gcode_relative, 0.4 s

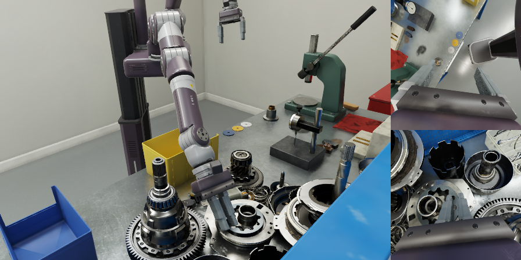R 279 -820 83, 37 -57 -73, -84 -54 0, 15. L 343 5 390, 5 -33 -94, -89 41 -19, 94. Camera 238 -1341 597, -5 89 -44, 100 4 -4

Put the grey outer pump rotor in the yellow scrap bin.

T1 G91 G1 X4.0 Y3.3 Z8.7 A0.1 B0.0 C0.0 S0.0
